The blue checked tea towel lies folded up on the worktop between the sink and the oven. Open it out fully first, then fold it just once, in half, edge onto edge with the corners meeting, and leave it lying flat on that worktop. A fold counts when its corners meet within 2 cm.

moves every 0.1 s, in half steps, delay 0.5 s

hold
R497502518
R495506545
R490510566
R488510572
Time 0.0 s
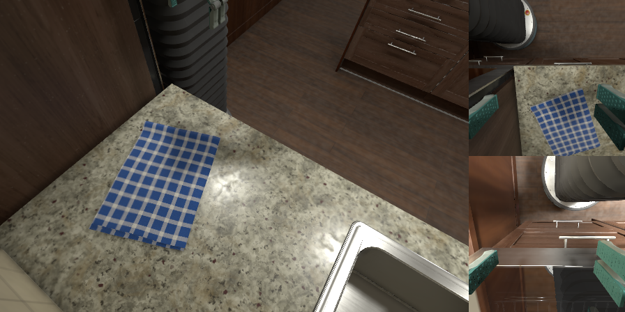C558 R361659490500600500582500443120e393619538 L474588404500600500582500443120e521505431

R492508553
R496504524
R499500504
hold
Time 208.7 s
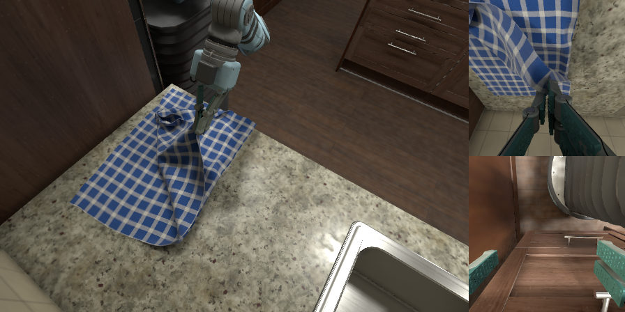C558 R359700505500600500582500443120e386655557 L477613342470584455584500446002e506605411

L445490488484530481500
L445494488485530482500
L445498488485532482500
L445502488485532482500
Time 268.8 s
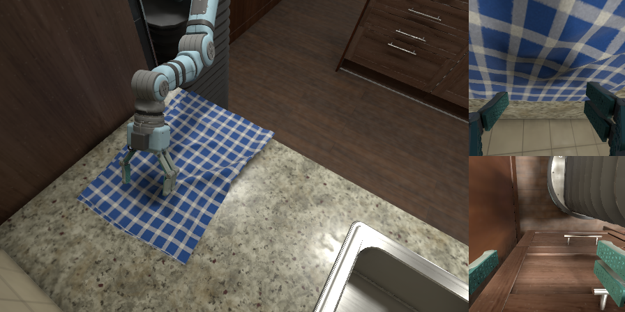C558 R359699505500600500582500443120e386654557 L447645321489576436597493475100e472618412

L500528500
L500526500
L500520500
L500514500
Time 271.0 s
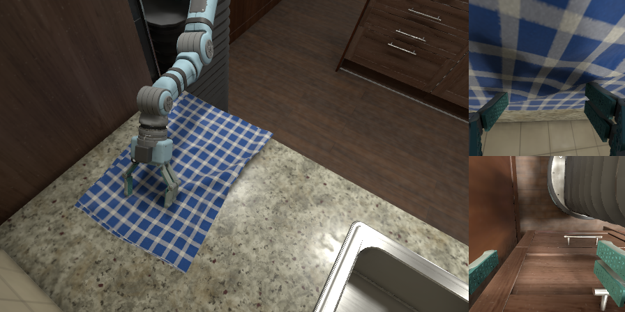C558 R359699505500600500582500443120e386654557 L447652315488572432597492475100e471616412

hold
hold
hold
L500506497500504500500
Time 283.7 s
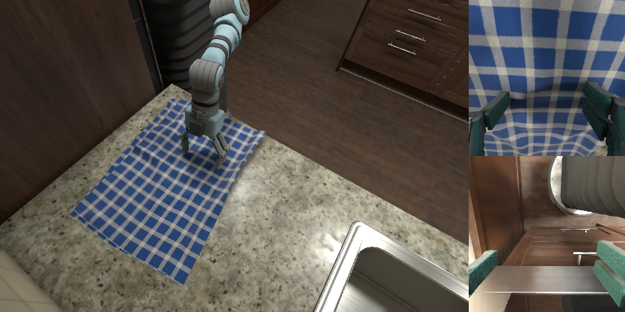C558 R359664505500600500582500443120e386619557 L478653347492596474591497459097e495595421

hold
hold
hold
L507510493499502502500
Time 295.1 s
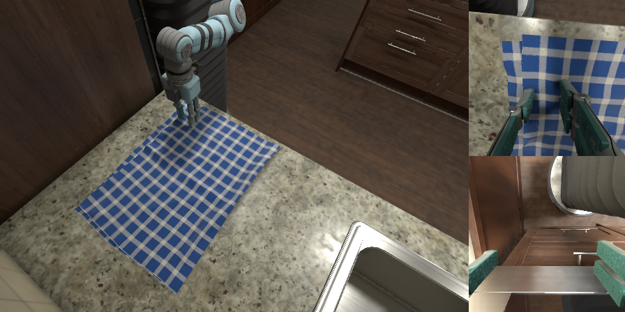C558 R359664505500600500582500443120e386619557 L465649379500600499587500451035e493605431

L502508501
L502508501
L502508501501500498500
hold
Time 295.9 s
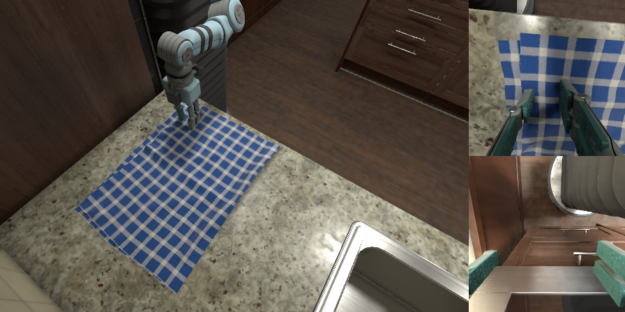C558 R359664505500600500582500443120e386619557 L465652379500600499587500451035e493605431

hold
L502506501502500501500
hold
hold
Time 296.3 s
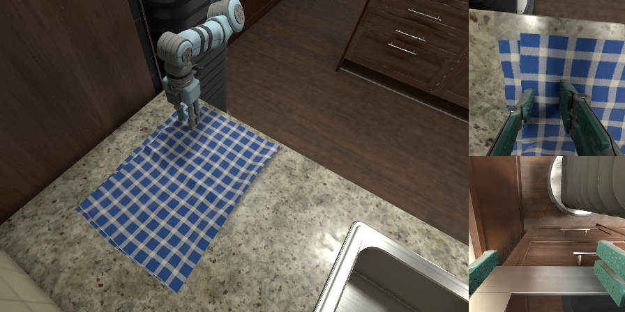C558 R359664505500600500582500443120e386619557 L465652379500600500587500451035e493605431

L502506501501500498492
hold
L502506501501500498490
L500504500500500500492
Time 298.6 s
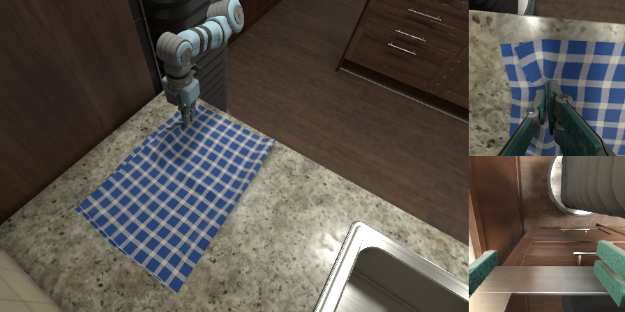C558 R359664505500600500582500443120e386619557 L464652379500600501587500451002e492605431

L492496501
L491498503
L489500502
L491502503
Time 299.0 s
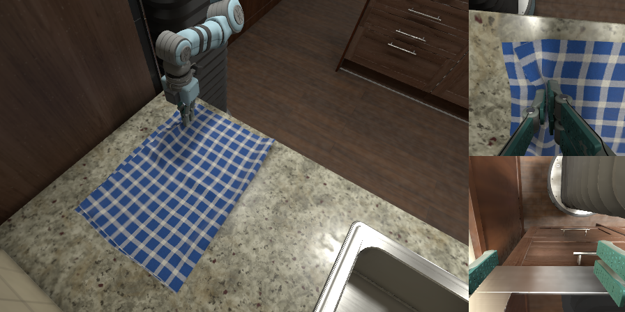C558 R359664505500600500582500443120e386619557 L464651379500600500587500451002e492605431

L494502501
hold
hold
hold
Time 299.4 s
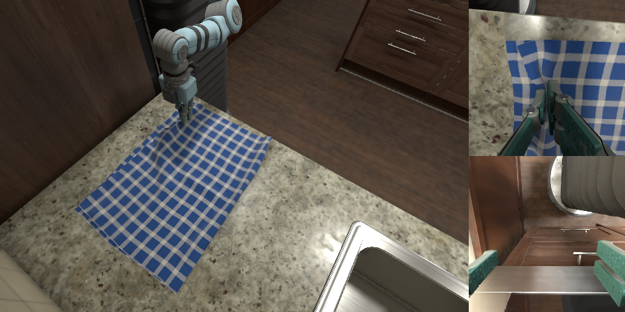C558 R359664505500600500582500443120e386619557 L462650380500600501587500451002e490606431

hold
L502502501
L503504500
L503506500
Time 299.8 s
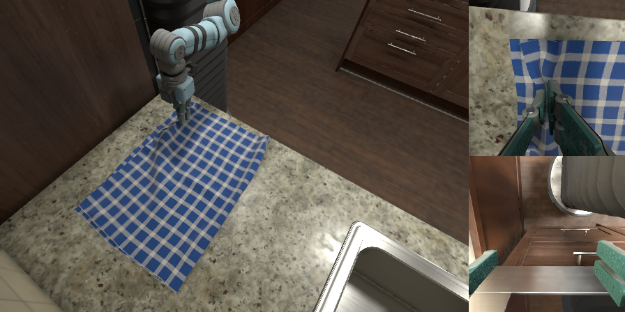C558 R359664505500600500582500443120e386619557 L461651380500600501587500451002e489606431

L503504500
L503504500
hold
hold
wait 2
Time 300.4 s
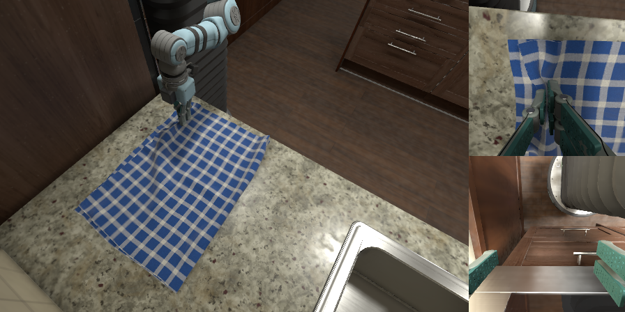C558 R359664505500600500582500443120e386619557 L462652380500600501587500451002e490606431

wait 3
L499502502
L499504502
L499504502
L497504500
L496504502500500500510
L492504504
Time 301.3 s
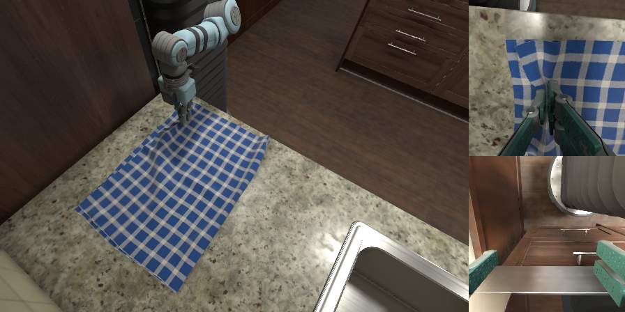C558 R359664505500600500582500443120e386619557 L462652380500600501587500451002e490606432

L492504504502500501516
L492504504
L493504503500500500506
L493504503
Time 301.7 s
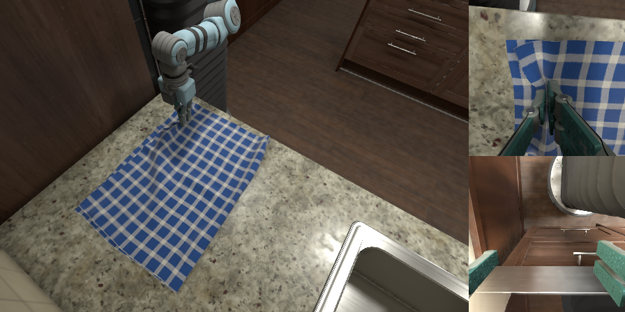C558 R359664505500600500582500443120e386619557 L462652380500600500587500451002e489606432

L495506504500500500507
L492504504
L493504503502500501507
L493506503
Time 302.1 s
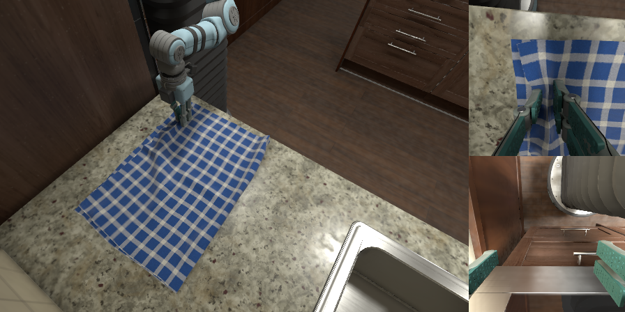C558 R359664505500600500582500443120e386619557 L460652381500600500587500451020e488607432

L496504502
hold
hold
hold
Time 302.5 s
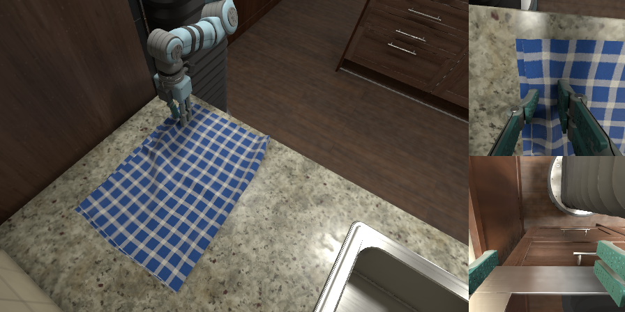C558 R359664505500600500582500443120e386619557 L459652382500600500587500451032e488607433

hold
hold
L500500500
L499500502
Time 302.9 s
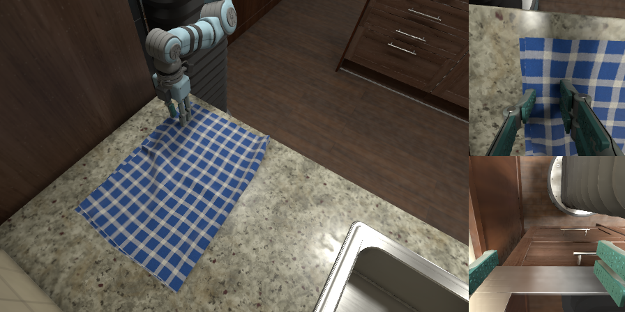C558 R359664505500600500582500443120e386619557 L458652382500600500587500451036e487607433

L499496502
L499490502
L500482500
L501476498500498500533
L506466495499488509500
L513458492497478518500
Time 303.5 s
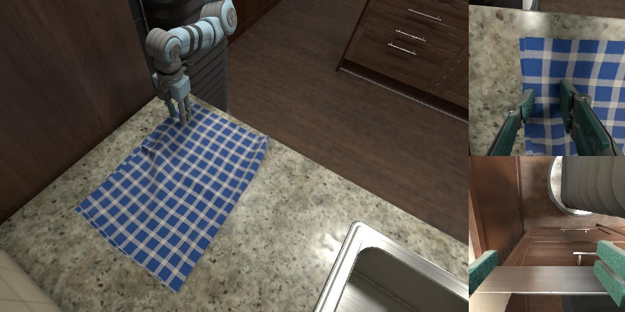C558 R359664505500600500582500443120e386619557 L458652382500600501587500451036e487607433

L521454488499470519500
L528456485500466514500
L535466481500464507500
L543480477499464502500
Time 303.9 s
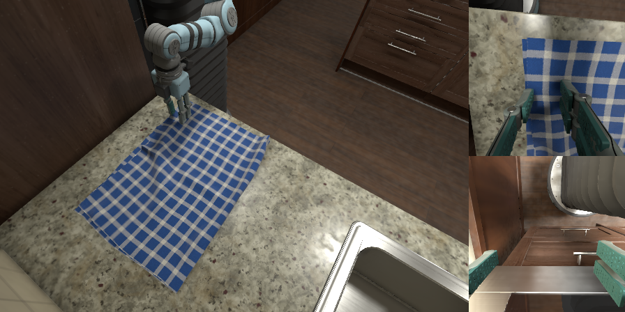C558 R359664505500600500582500443120e386619557 L458647382499600500588501452046e489606431

L547490474496464495500
L547494474494466488500
L547496474490468483500
L543498477487470484500
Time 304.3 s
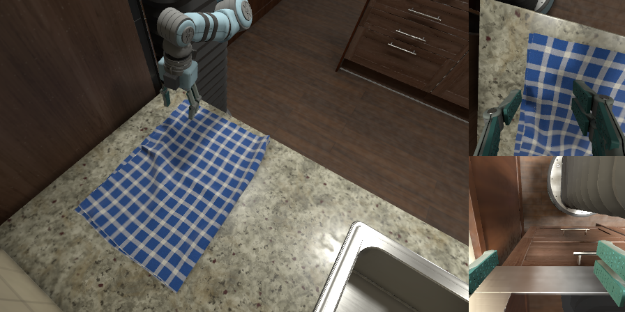C558 R359664505500600500582500443120e386619557 L463638379488599497596510473069e501600428

L542498478484470484500
L542498478483470483500
L542498478483470483500
L542498478484470484500
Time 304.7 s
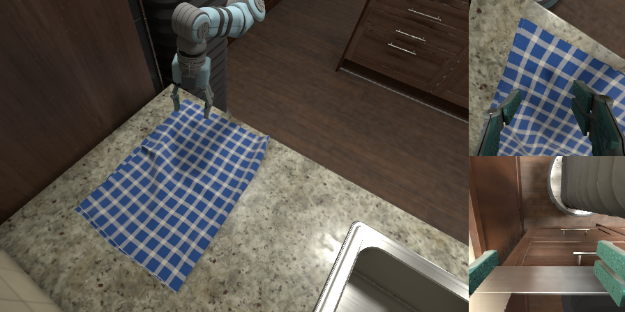C558 R359664505500600500582500443120e386619557 L473636374494599491600505498069e506597428

L543498477484470484500
L544498475486470485500
L548498473490466486500
L549498471494466488500
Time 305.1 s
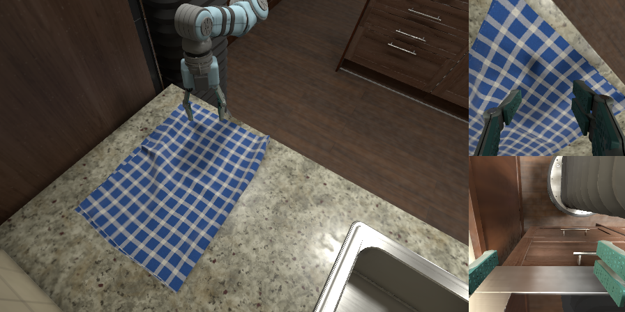C558 R359664505500600500582500443120e386619557 L482635369509598481598495521069e508597428

L551498469498466489500
L552496471499464492500
L553496469496462495500
L553496469492464497500
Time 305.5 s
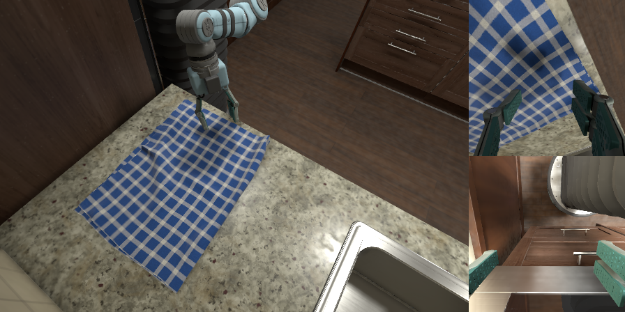C558 R359664505500600500582500443120e386619557 L491635364524594475590488543069e506597428

L552500471488468499500
L550506474484472501500
L539526479486482500500
L526544484490494498500
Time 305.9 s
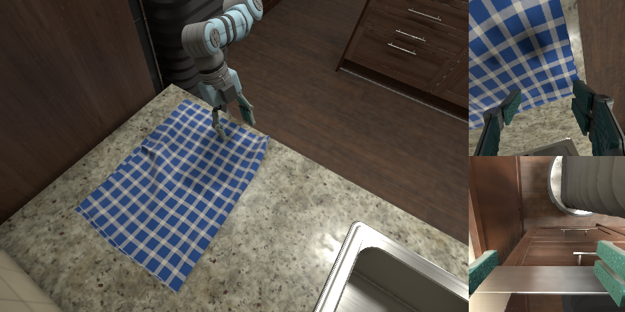C558 R359664505500600500582500443120e386619557 L503635357535592482574484565069e502593422

L511534491494502498500
hold
hold
hold
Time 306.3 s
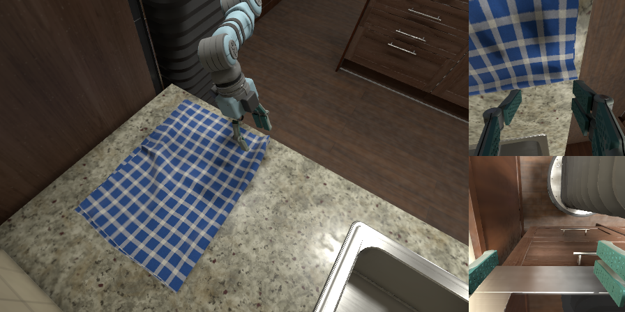C558 R359664505500600500582500443120e386619557 L515637351539591483556491582069e502589419

hold
hold
L503508500498500499500
L503514500
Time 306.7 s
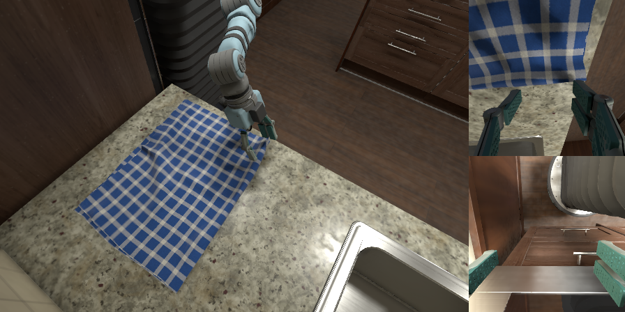C558 R359664505500600500582500443120e386619557 L516642349539590481557492582069e502590420

L503516500
L504516498
L505514496
L505512496
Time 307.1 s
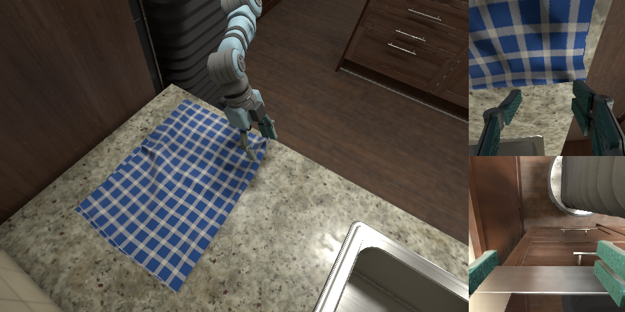C558 R359664505500600500582500443120e386619557 L516642349540590480557493582069e502590420

L505512496
L506514495
L505514496
L504512498
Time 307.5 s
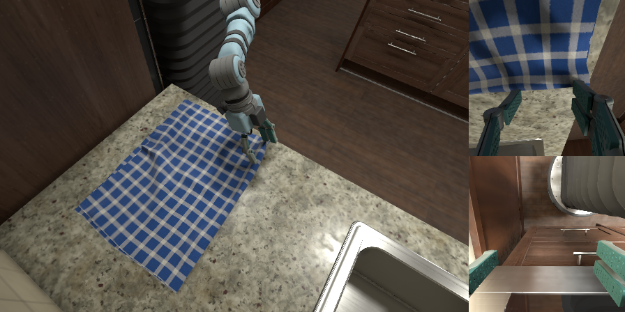C558 R359664505500600500582500443120e386619557 L517646349540590480557493582069e501591420

L504510498
L504508498
L503508500
hold
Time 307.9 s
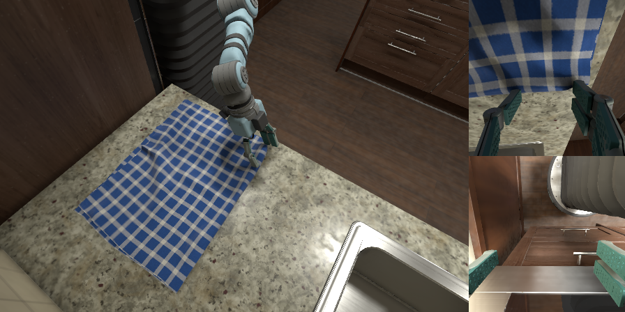C558 R359664505500600500582500443120e386619557 L518649348540590480557493582069e499590419

L501502498
hold
hold
L500500500
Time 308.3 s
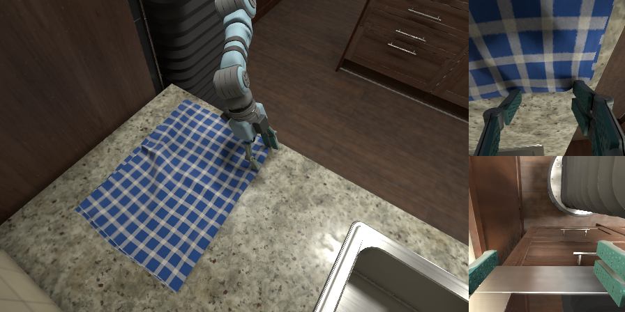C558 R359664505500600500582500443120e386619557 L519651348540590480557493582069e498590418

hold
hold
L500496500
L500490500
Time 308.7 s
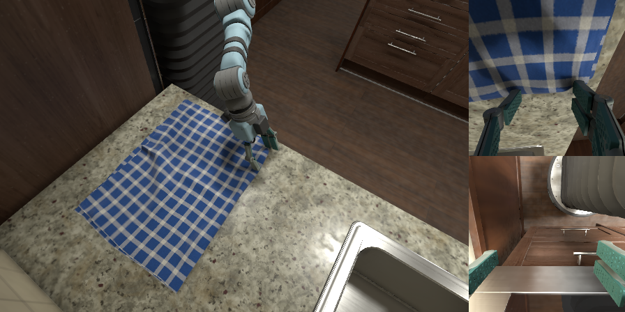C558 R359664505500600500582500443120e386619557 L519651347540590480557493582069e498589418

L500480500
L500472500
L498460503
L494448505
L480440515
L470442523
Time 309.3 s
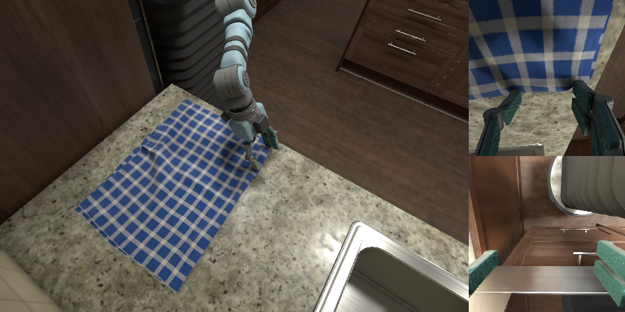C558 R359664505500600500582500443120e386619557 L519649347540589480557493582069e499589419

L477462518
L491488509502498501500
L499500502
hold
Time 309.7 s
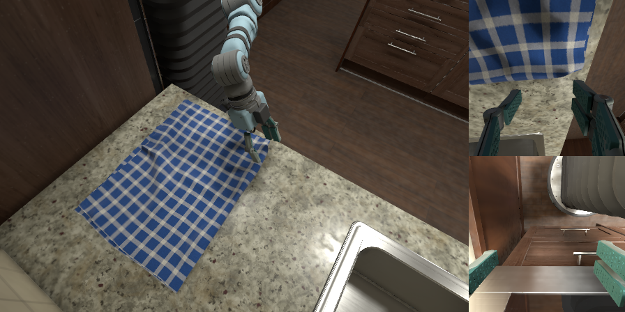C558 R359664505500600500582500443120e386619557 L516637349540589479557493582069e504589420

hold
hold
L505514493509500494460
L509530487515500489460
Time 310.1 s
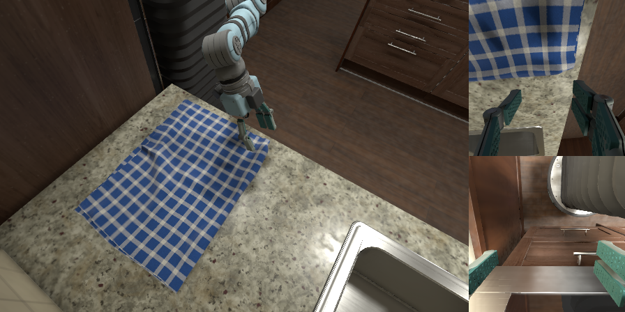C558 R359664505500600500582500443120e386619557 L514633351540590480556493582069e505589421

L511540484514500490460
L516542484506500495465
L512536489
L509528494
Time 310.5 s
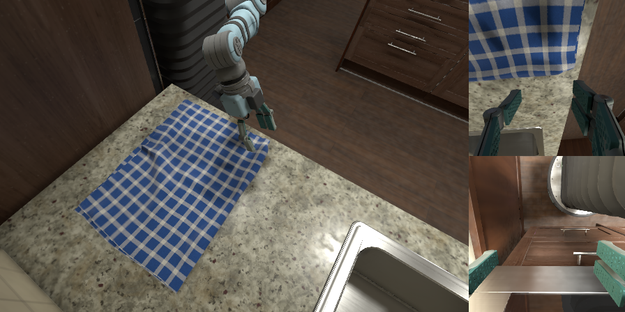C558 R359664505500600500582500443120e386619557 L515635351541590482556491582069e503589419

L507524497
L505520496
L502518497
L502516497
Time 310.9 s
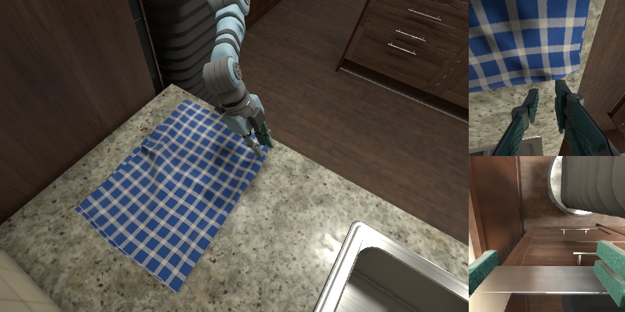C558 R359664505500600500582500443120e386619557 L518643348545589489555482581022e493585414

L501512498
L500508500
L500506500
hold
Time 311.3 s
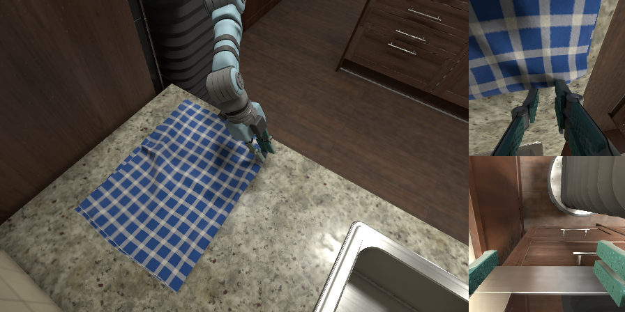C558 R359664505500600500582500443120e386619557 L519648347545589488556483581022e491582412

L500502500
hold
hold
hold
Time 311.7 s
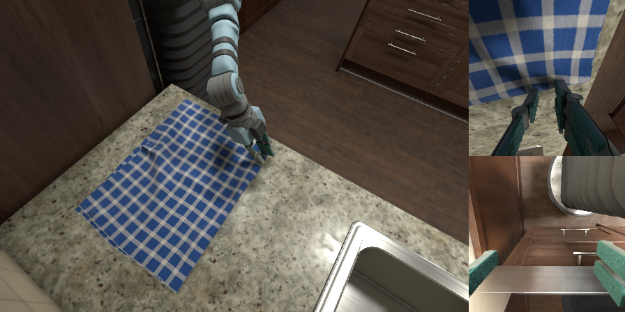C558 R359664505500600500582500443120e386619557 L519650347545589488556483581022e489580410

L500496500
L500490500
L500482500
L499476502
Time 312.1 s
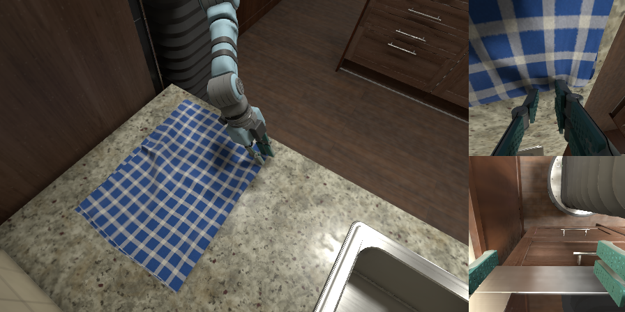C558 R359664505500600500582500443120e386619557 L519650347545589488556483581022e488579410

L498464506
L498454510500502500540
L498456520503514502540
L497460532509526504540
L500464542514532505540
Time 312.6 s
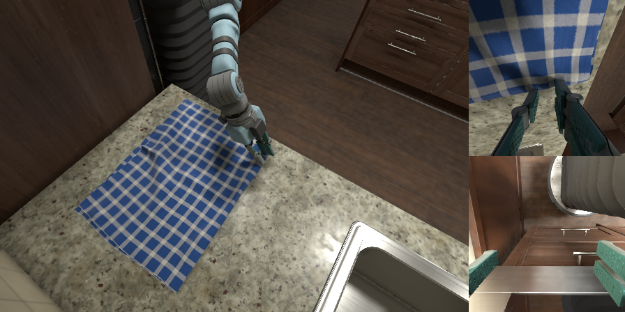C558 R359664505500600500582500443120e386619557 L519648347545589488556483581022e491582412

L502468546516534501540
L506478548517534500540
L509484550517536497533
L512490552516534494500
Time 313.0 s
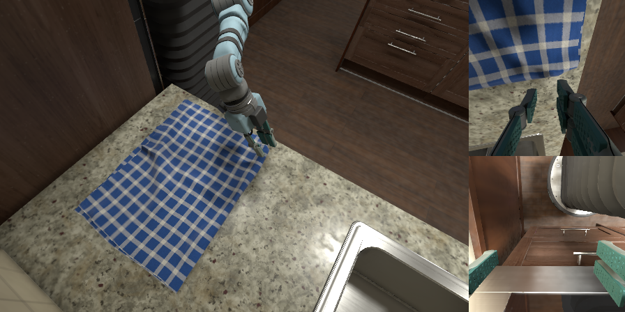C558 R359664505500600500582500443120e386619557 L518638351543589485564482575052e502588419

L514494554517532493500
L514496554517532490500
L514496554518532488500
L512496552519530487500
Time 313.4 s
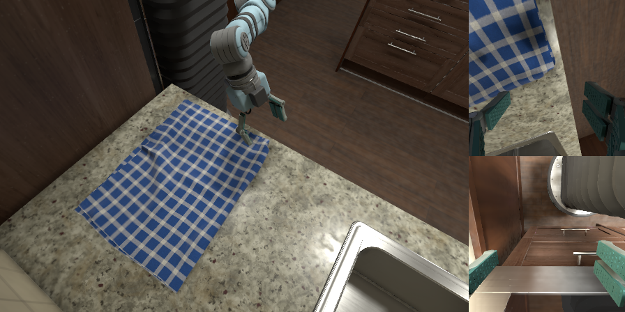C558 R359664505500600500582500443120e386619557 L518633359539591484579476557115e516588426

L512496550520526485500
L511496547523524482500
L510496541521520483500
L507498525514512490500
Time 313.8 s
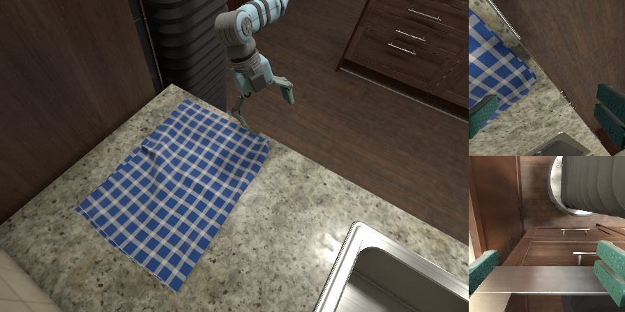C558 R359664505500600500582500443120e386619557 L521631370542589483588465533120e529582433

L503500509508504496500
hold
hold
L503492502486502495500
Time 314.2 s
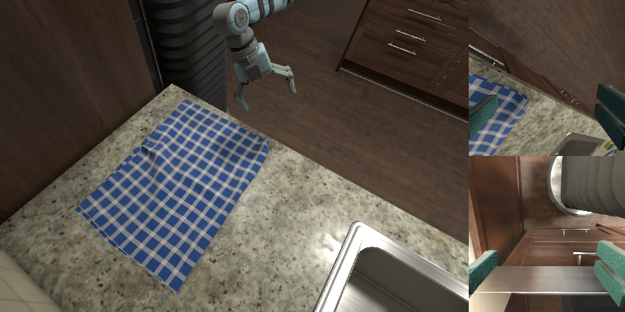C558 R359664505500600500582500443120e386619557 L523630381550586486587451509120e533578435

L505486506474506489500
L503484509470508487500
L503484509471508489500
L503486507471508489500
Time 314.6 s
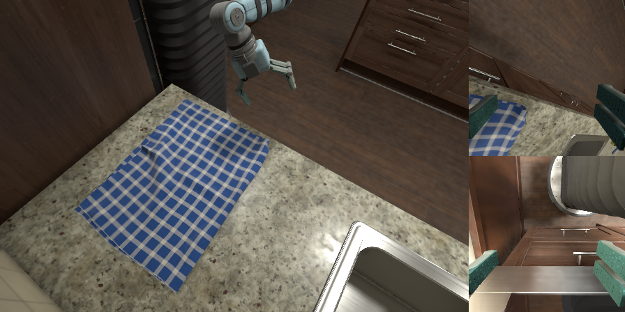C558 R359664505500600500582500443120e386619557 L523630383552585488585448504120e533579435

L503486507472508488500
L504484508470506487500
L504482508470506487500
L506480509470506487500
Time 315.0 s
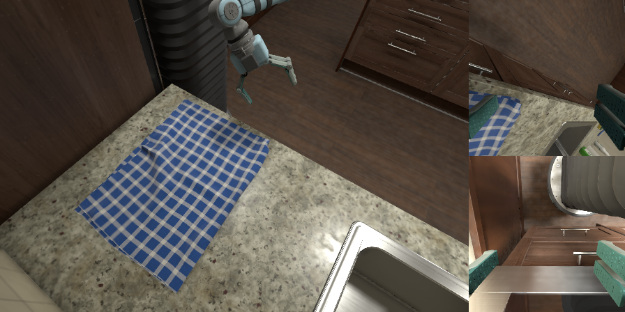C558 R359664505500600500582500443120e386619557 L524628384557577471581443510120e538570437

L508478510470508487500
L509476509469508485500
L510474510469506485500
L510470510469506485500
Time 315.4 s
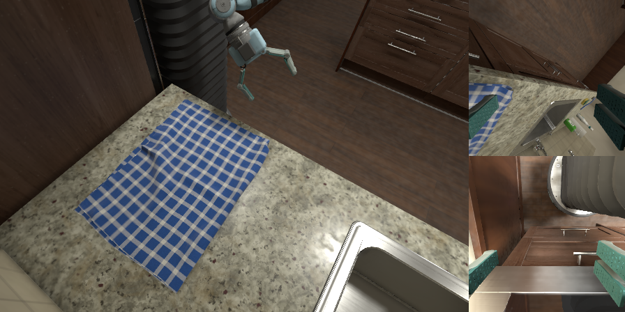C558 R359664505500600500582500443120e386619557 L525624386561562452577439519120e540570440

L510470510470506487500
L507480507481504489500
hold
hold
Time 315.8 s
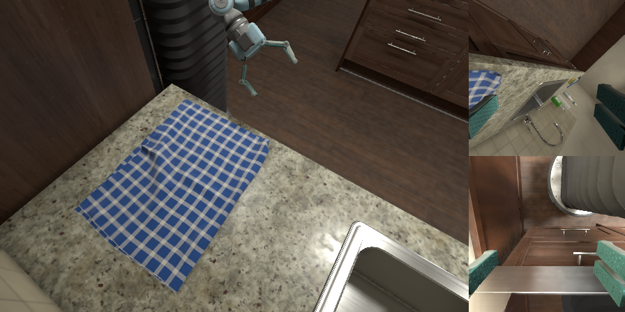C558 R359664505500600500582500443120e386619557 L526620388563544436572437528120e542576448

hold
hold
hold
L502500501
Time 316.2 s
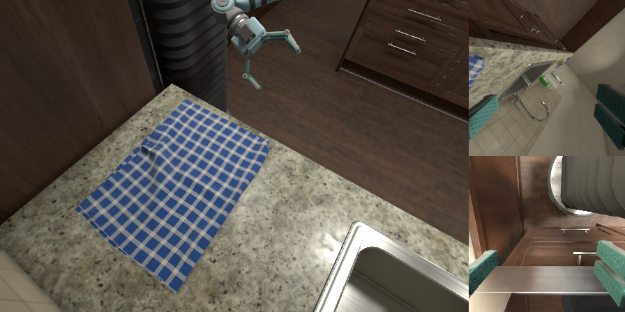C558 R359664505500600500582500443120e386619557 L528615389564528428569437536120e543579453

hold
hold
hold
hold
hold
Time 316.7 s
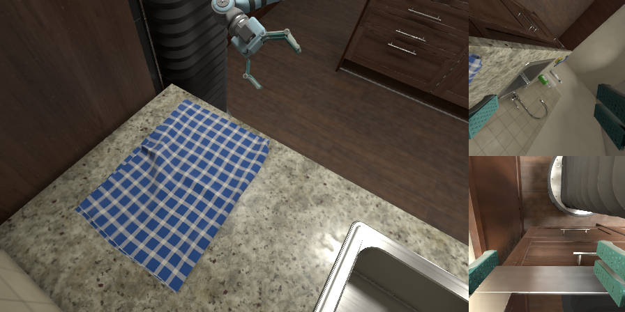C558 R359664505500600500582500443120e386619557 L528615389564528428568437537120e543579454

hold
hold
hold
hold
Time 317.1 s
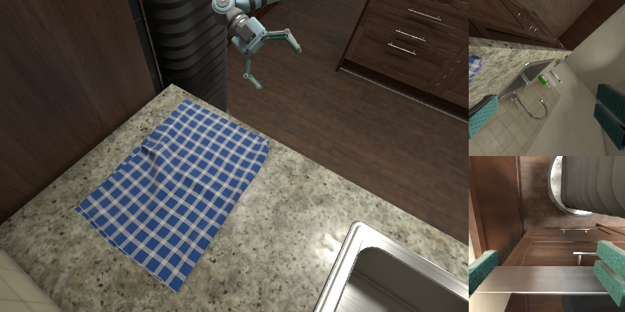C558 R359664505500600500582500443120e386619557 L528615389564527428568437537120e543579454

hold
hold
hold
hold
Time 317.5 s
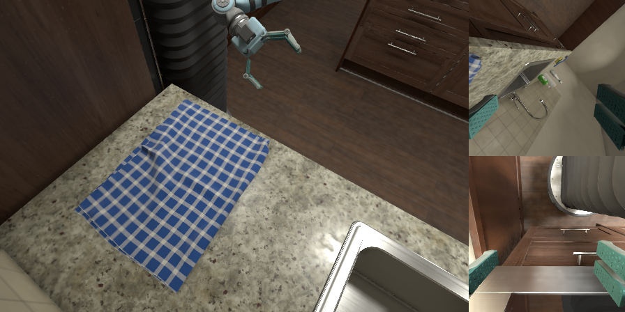C558 R359664505500600500582500443120e386619557 L528615389564527428568437537120e543579454

done
